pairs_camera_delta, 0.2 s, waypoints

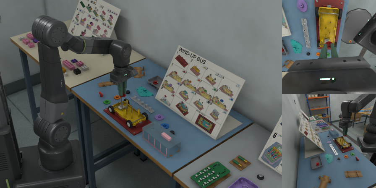R -88 -9 1848, 0 83 57, -67 42 -61, 12. Base. Camera 1980, 0 -82 -57

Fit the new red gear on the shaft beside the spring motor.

position x=-2 y=+20 z=+16 rotation rx=+0.2 ry=-0.1 rz=+0.2 grip=-12 | base forward=+0 left=+0 turn_left=+0.0
